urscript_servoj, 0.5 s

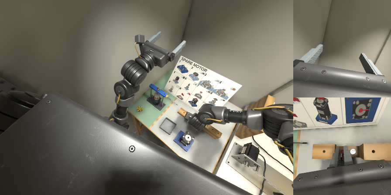R joints 70 13 -125 92 -44 -53 -12, 523 -129 36, 54 -3 -84, -7 -100 -1, 11. L joints 15 -2 -8 140 -14 -52 -162, 544 138 522, 93 -30 20, -32 -95 7, 110. Torso joints 928. Base. Camera 112 31 769, 48 24 -85, 44 -90 0
servoj([1.2258, 0.2212, -2.1787, 1.6004, -0.7596, -0.9233, -0.2169]) # right
rq_move(230) # right
servoj([0.2570, -0.0283, -0.1481, 2.4431, -0.2474, -0.9061, -2.8282]) # left
rq_move(0) # left
set_torso([0.928])
set_base([0.000, 0.000, 0.0000])

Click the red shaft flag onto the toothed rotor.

servoj([1.2964, 0.2730, -2.1891, 1.7362, -0.7417, -0.9276, -0.2924]) # right
rq_move(255) # right
servoj([0.2566, -0.0315, -0.1483, 2.4430, -0.2469, -0.9065, -2.8321]) # left
set_base([0.000, 0.000, 0.0003])
